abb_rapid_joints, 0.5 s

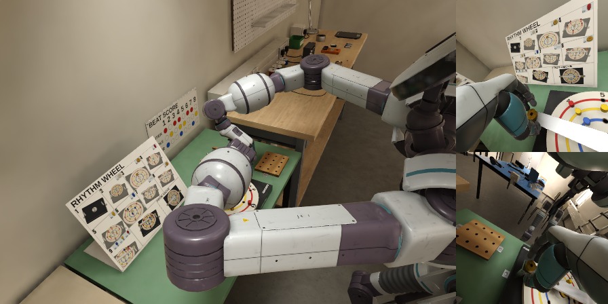R joints 117 33 -102 83 122 -101 -128, 680 -154 137, 0 1 -100, -100 5 0, 36, tips 21 30 153, 34 86 155, 9 86 154. L joints 124 40 -110 119 56 -94 125, 678 143 138, 1 -2 -100, -73 -68 1, 37, tips 22 -29 153, 34 -86 155, 9 -86 155. Torso joints 445. Base. Camera 246 748 923, 39 -70 -60, -89 -46 -4
T_ROB_R: MoveAbsJ [117.5,33.5,-102.2,83.2,121.7,-101.2,-128.0], vmax, fine, tool0;
T_ROB_R: g_MoveTo 35.7;
T_ROB_R: Set_thumb [21.2,30.0,152.8];
T_ROB_R: Set_index [33.8,86.1,154.8];
T_ROB_R: Set_middle [9.3,86.1,154.2];
T_ROB_L: MoveAbsJ [123.7,39.9,-109.8,118.8,56.3,-93.5,125.3], vmax, fine, tool0;
T_ROB_L: g_MoveTo 36.7;
T_ROB_L: Set_thumb [21.6,-29.4,153.2];
T_ROB_L: Set_index [33.7,-86.5,154.6];
T_ROB_L: Set_middle [9.3,-86.4,154.7];
Set_torso [445.1];
Set_base [0.0,0.0,0.0];

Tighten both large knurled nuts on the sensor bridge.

T_ROB_R: MoveAbsJ [118.5,31.2,-103.9,83.2,119.2,-104.7,-134.9], vmax, fine, tool0;
T_ROB_R: g_MoveTo 36.3;
T_ROB_R: Set_thumb [21.3,29.6,152.8];
T_ROB_R: Set_index [33.1,86.9,155.2];
T_ROB_R: Set_middle [9.2,86.8,154.1];
T_ROB_L: MoveAbsJ [124.9,32.0,-111.2,109.8,72.9,-104.2,150.3], vmax, fine, tool0;
T_ROB_L: g_MoveTo 36.4;
T_ROB_L: Set_thumb [21.6,-29.3,153.2];
T_ROB_L: Set_index [33.7,-86.0,154.7];
Set_base [-0.1,-0.1,0.0];
